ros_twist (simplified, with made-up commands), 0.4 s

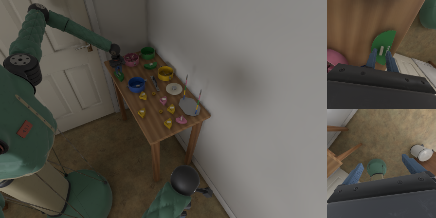R 760 -307 326, 0 0 -100, 0 -100 0, 110. L 405 765 57, 0 0 -100, -84 -54 0, 26. Base. Camera 672 -508 1129, 5 63 -78, 100 -6 2

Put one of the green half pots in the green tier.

right_twist: {linear: {x: 0.000, y: 0.000, z: 0.000}, angular: {x: 0.00, y: 0.00, z: 0.00}}
right_gripper: {position: 0.110}
left_twist: {linear: {x: 0.001, y: 0.002, z: -0.042}, angular: {x: 0.00, y: 0.00, z: 0.00}}
left_gripper: {position: 0.026}
cmd_vel: {linear: {x: 0.000, y: 0.000}, angular: {z: 0.000}}
